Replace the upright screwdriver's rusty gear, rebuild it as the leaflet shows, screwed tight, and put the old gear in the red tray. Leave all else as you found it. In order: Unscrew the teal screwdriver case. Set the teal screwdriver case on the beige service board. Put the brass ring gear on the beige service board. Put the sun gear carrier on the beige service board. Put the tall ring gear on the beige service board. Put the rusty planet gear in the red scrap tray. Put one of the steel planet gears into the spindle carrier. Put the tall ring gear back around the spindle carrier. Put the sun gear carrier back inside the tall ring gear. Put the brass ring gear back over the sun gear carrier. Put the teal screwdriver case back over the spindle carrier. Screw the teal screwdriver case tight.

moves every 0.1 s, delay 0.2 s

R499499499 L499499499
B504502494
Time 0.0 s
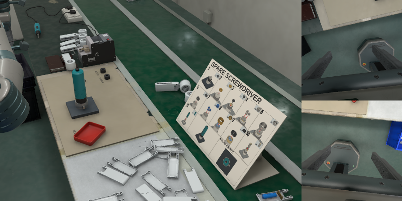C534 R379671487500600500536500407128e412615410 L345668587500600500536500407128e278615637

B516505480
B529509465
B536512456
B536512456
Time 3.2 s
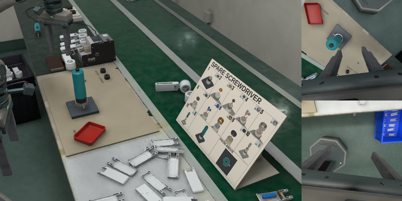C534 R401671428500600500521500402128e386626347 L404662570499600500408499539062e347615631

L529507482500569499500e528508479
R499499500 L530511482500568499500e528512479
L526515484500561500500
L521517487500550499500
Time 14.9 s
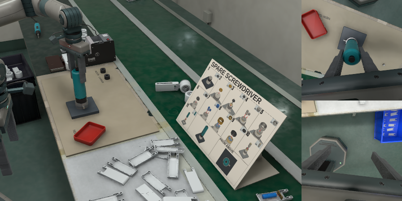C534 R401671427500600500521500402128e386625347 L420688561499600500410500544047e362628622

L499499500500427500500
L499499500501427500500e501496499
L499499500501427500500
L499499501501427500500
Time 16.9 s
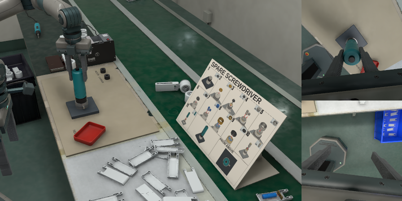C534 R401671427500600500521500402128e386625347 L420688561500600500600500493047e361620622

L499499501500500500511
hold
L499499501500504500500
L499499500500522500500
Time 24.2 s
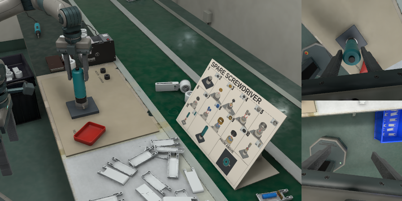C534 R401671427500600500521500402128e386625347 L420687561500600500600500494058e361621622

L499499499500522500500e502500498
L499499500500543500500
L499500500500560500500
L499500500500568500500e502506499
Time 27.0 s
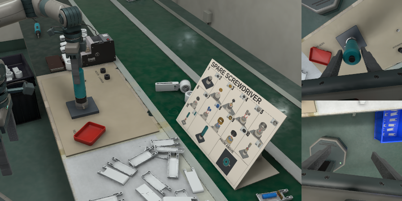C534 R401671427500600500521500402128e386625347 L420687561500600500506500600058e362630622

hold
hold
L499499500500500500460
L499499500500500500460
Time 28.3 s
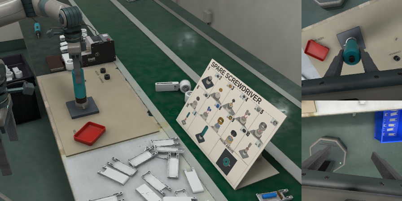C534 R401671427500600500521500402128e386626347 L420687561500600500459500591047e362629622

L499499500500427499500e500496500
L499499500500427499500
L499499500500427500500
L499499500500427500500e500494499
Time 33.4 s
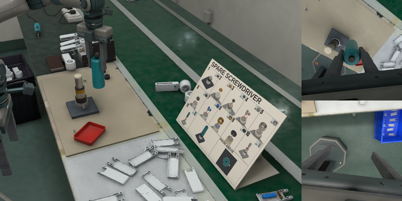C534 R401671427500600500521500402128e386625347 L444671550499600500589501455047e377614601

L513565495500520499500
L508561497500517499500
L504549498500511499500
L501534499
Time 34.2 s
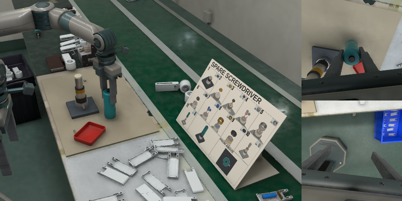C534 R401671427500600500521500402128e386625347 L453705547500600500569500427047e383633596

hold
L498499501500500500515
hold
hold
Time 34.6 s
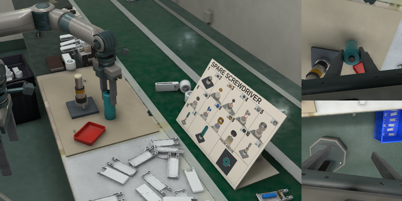C534 R401671427500600500521500402128e386625347 L453705547500600500569500427047e383633596

hold
L499497501
L499487501
L499475501
L499461500
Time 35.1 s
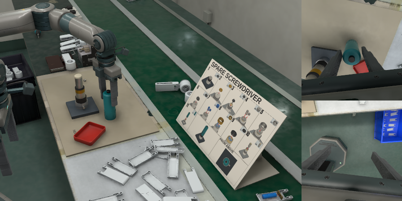C534 R401671427500600500521500402128e386625347 L452705547500600500569500427062e383632596

L497453501e498476499
L487449505e493473507
L474448512e485471519
L458455519e476476533
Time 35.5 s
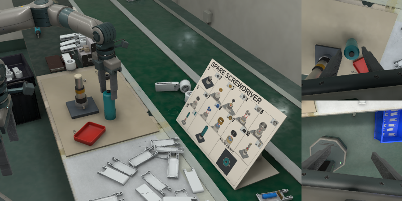C534 R401671427500600500521500402128e386625347 L452694547500600500569500427062e382625596

L446463525e468481543
L437475528e462488549
L435485529e459493549
L441497526
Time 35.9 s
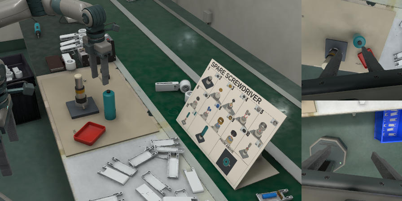C534 R401671427500600500521500402128e386625347 L442681551501600500569500427062e376619605

L452507521
L469509513
hold
hold
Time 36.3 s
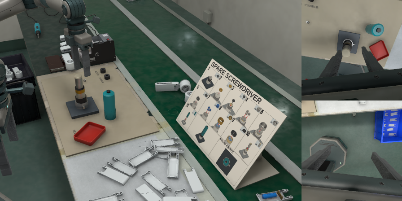C534 R401671427500600500521500402128e386625347 L423679560501600500569500427062e362619620

L497500501
hold
hold
hold
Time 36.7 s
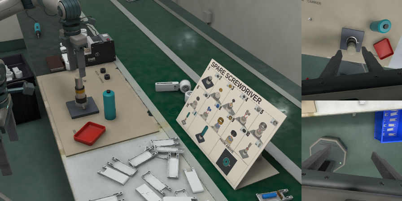C534 R401671427500600500521500402128e386625347 L420680560500600500569500427062e361619621

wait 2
L499514500500500500492
L499529500
L499543501
L499549501
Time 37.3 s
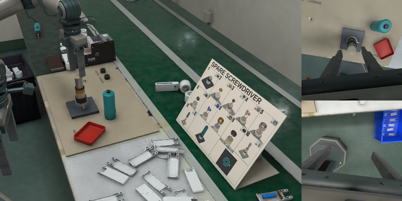C534 R401671427500600500521500402128e386625347 L420680561500600500569500427054e361619621

L498545501e502524502
L498538500e502520501
L498524500e501511500
L499513500
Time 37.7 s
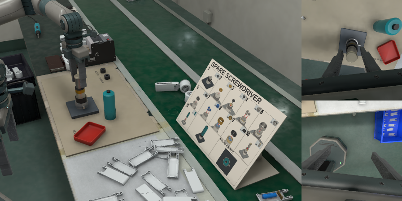C534 R401671427500600500521500402128e386625347 L420695561499600500569501427054e362627622

hold
hold
hold
hold
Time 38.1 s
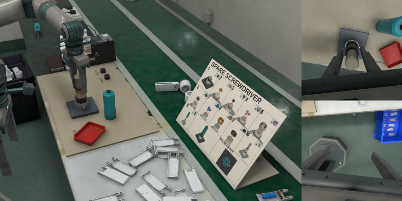C534 R401671427500600500521500402128e386626347 L420701561500600500569500427054e362630622

L499499500499500500474
hold
hold
L499500500500500499500
L499495500
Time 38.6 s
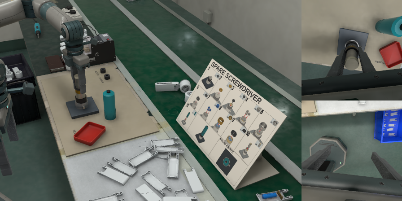C534 R401671427500600500521500402128e386626347 L420701561500600500569500427039e362630622

L499487500
L499478500
L498472500
L498474500
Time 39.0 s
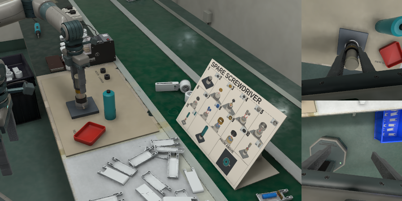C534 R401671427500600500521500402128e386626347 L420699561500600500569500427039e361629623

hold
hold
hold
hold
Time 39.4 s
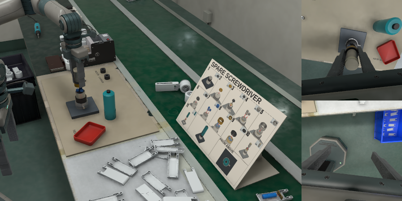C534 R401671427500600500521500402128e386626347 L420692561500600500569500427039e361626622

L493491506
L486488514
L474495526
L464509536
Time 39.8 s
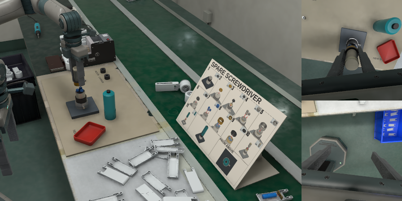C534 R401671427500600500521500402128e386626347 L419691561500600500569500427039e361625623

L459526540e458516534
L459539540500500501500e456520533
L463549535e460524528
Re502503501 L468556530e467527521
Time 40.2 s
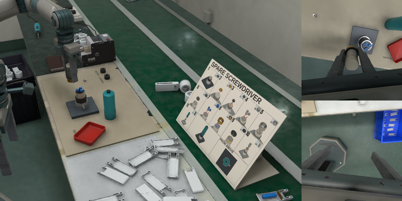C534 R401671428500600500521500402128e386625347 L407697573501600500569499427039e347629634

Re501498501 L476559521e477528515
L483559514e486526508
L490548508e492524504
L494534504e496517502
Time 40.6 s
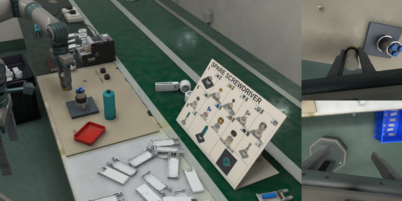C534 R401671428500600500521500402128e386625347 L399715581500600500569500427039e338637639

L498518502e498510501
Le502503499
hold
hold
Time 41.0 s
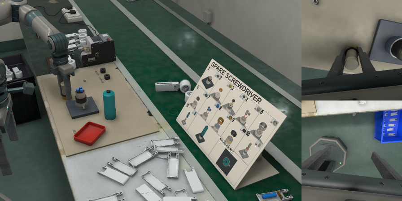C534 R401671428500600500521500402128e386625347 L398724582500600500569500427039e337641640

hold
hold
L499500499500500500515
hold
hold
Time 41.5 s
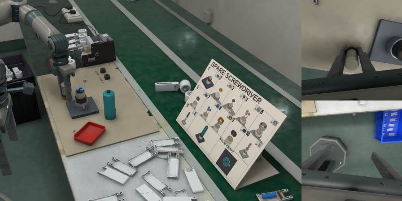C534 R401671428500600500521500402128e386625347 L398724582500600500569500427039e337641640

hold
L499496500
L499482500
L499465500
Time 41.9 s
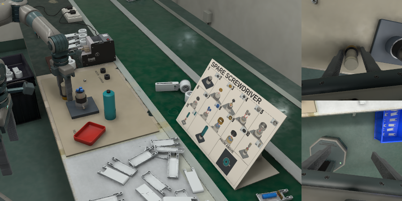C534 R401671428500600500521500402128e386625347 L398724582500600500569500427054e337641639

L499448500
L500439499
L507441492
L516448483500501500500
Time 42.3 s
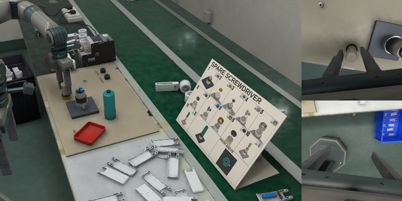C534 R401671428500600500521500402128e386625347 L398714582500600500569500427054e336638640

L527459472e535479479
L535469464500501500500e544480471
L541479458500501500500
L542488456500502500500
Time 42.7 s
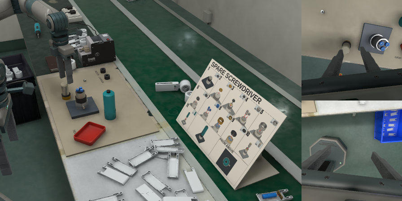C534 R401671428500600500521500402128e386625347 L403698577500600500568500427054e341630637

L537498461
L529506469
L518508481
hold
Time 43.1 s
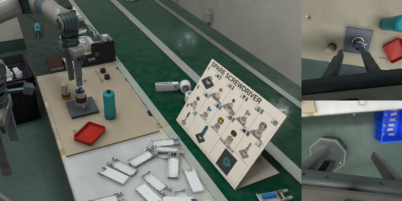C534 R401671427500600500521500402128e386625347 L416694564499600500567501426054e356626627

hold
hold
hold
hold
hold
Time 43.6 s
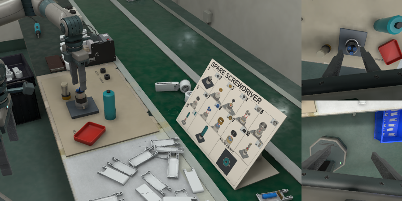C534 R401671427500600500521500402128e386625347 L420696561500600500567500426054e361628622

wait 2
L499500501500506500490
L499501501500513500500
L499502501500518500500
L499503500500520500500
L499505500500519500500
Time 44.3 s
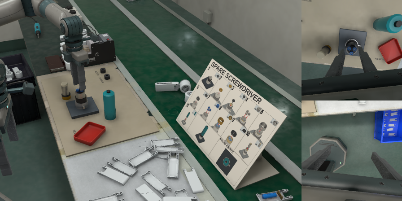C534 R401671427500600500521500402128e386625347 L420697561500600500563500422044e361628622

L499508500500515500500
L499511500500510500500
L499512500
L499509500
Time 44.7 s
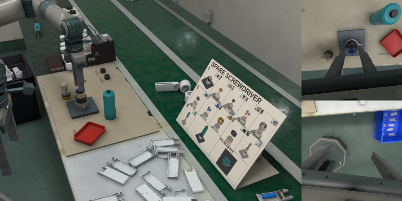C534 R401671427500600500521500402128e386625347 L420699561500600500545500411044e361630622

hold
hold
hold
hold
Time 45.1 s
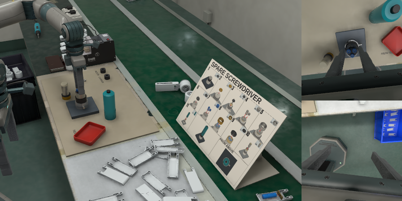C534 R401671427500600500521500402128e386625347 L420701561499600500542500409044e362631622

L499499501500500499481
hold
hold
hold
L499495500
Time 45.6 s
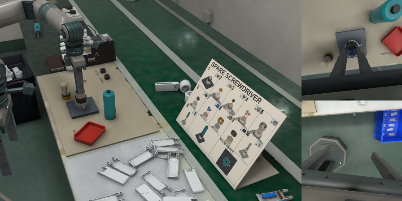C534 R401671427500600500521500402128e386625347 L420702561500600500542500409029e361631623

L499486500e501490498
L499478500
L499473500
L498476500
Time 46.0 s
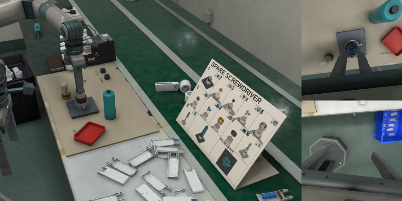C534 R401671427500600500521500402128e386625347 L420700561500600500542500409029e361631623

L499484500
hold
hold
L499498500
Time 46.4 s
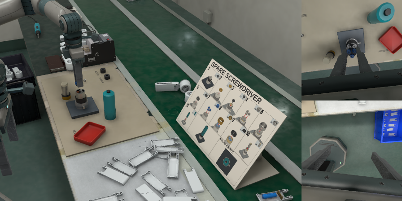C534 R401671427500600500521500402128e386625347 L420693561500600500542500409029e361626622

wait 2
L502494511
L506489524
L511490541
L515495554
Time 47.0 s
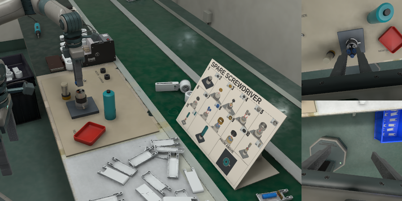C534 R401671427500600500521500402128e386625347 L420692562500600500542500409029e360626623

L517502562
L518507565e486507513
L518511566e488507511
L518513565e490508509
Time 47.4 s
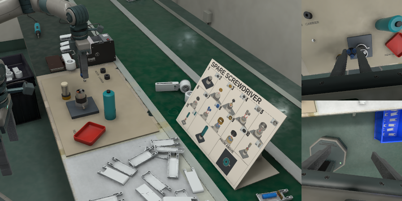C534 R401671427500600500521500402128e386625347 L425691578500600499542499409029e355627628

L518516565e494509506
L518519564e496510504
L517523564
L516527562
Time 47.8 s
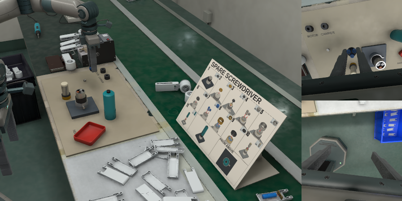C534 R401671427500600500521500402128e386625347 L431695599500600499542499409029e351630631

L516532558
L515537553
L511538541
L507536528
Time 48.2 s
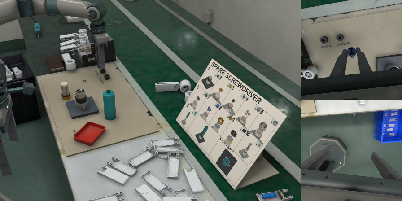C534 R401671428500600500521500402128e386625347 L436704618500600499542499409029e352635631

L503525515
L501514506
hold
hold
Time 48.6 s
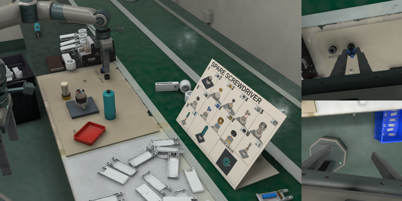C534 R401671428500600500521500402128e386625347 L438714627500600500542500409029e353639630

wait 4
L500498499
hold
hold
hold
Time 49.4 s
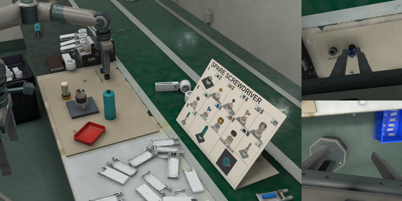C534 R401671428500600500521500402128e386625347 L439716627500600500542500409029e353640629

hold
L499499499
L499500499
L500502499
L499503499
L499504499
L499504500
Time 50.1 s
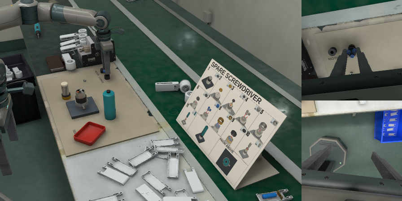C534 R401671428500600500521500402128e386625347 L439716627500600500542500409029e353640629

L499505500
L499505500
L499506499
L499506499
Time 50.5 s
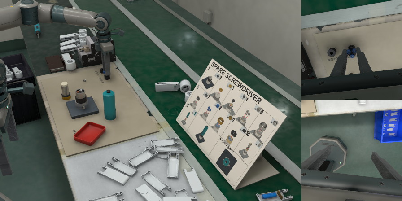C534 R401671428500600500521500402128e386625347 L439718627500600500542500409029e354641629

L499505500
hold
hold
hold
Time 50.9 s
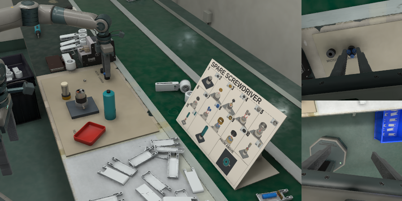C534 R401671428500600500521500402128e386625347 L439720627500600500542500409029e354642629

L499499499500500500525
Le505497497
hold
hold
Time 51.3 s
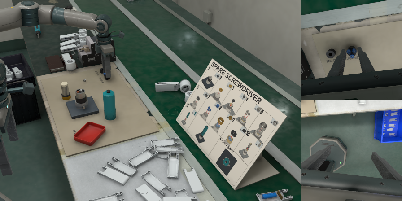C534 R401671428500600500521500402128e386625347 L439720627500600500542500409052e354642629

L499498500
L499491500
L498482498
L495469488
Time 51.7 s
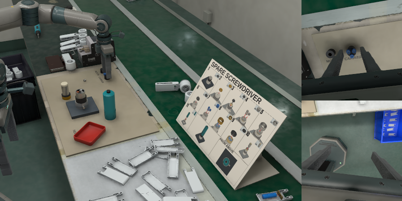C534 R401671428500600500521500402128e386625347 L439720627500600500542500409054e354641629

L492459475
L487457459
L483461447
L480468439e500484500
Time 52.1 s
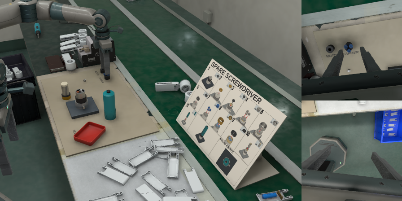C534 R401671428500600500521500402128e386625347 L438711623501600500542500409054e353638630

L478474434e502486498
L478479431e507487494
L477483430e510491492
L477486429e512492490
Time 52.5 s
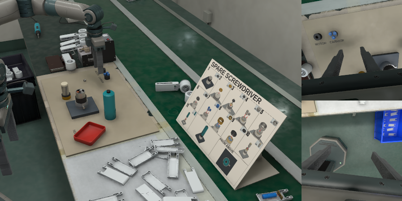C534 R401671428500600500521500402128e386625347 L433701604501600501542500409054e351633631

L477488429e517493486
L477493429e519495484
L477498430e522497481
L480505439
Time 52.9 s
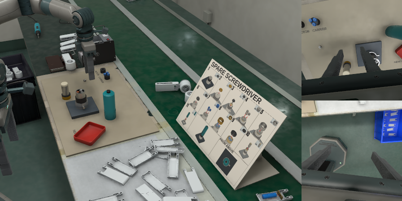C534 R401671428500600500521500402128e386625347 L425696579501600501542500409054e355629628

L483510452
L489510470
L493506485
hold
